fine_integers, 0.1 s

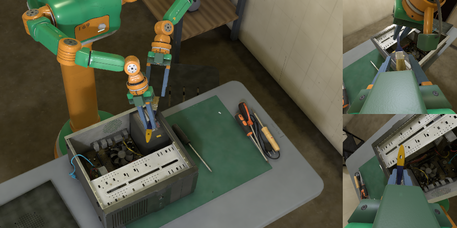R 523 22 237, 51 3 -86, -53 -78 -34, 16. L 425 95 265, 64 -51 -57, -62 -78 0, 50. Camera 1364 -487 1690, -47 33 -81, 51 86 6
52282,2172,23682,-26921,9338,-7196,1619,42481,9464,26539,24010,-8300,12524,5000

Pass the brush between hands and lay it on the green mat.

52185,2200,23740,-26927,9323,-7188,0,43100,9256,25953,24040,-8213,12559,5000
